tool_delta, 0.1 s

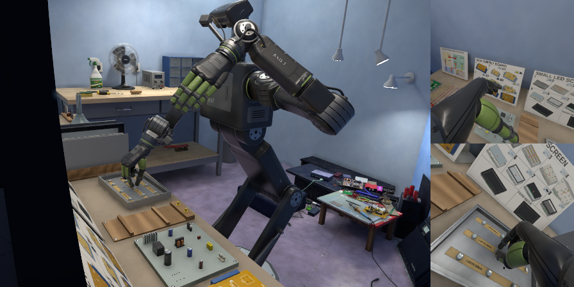R -264 481 1068, -1 100 0, -78 0 -63, 0, tips 15 37 124, 16 56 125, 6 43 74, -9 40 66, -21 39 60. L -69 126 794, -53 83 15, 25 -1 97, 96, tips 15 12 123, 21 -106 124, 4 -106 125, -13 -107 122, -28 -104 102. Base. Camera 513, 1 29 96, 100 -5 0

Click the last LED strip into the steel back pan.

R500502505500500500501t500503500i500496500m500500500r500500500l500500500 L500500500 B500500500
